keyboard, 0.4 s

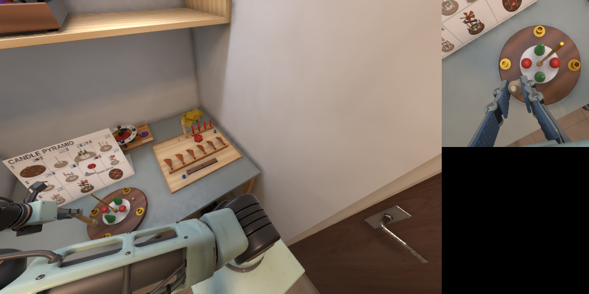R -575 599 187, -11 94 32, 96 1 29, 22. Base. Camera 789, 0 74 67, 100 0 0

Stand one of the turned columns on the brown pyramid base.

> a1 f9 e1 x5
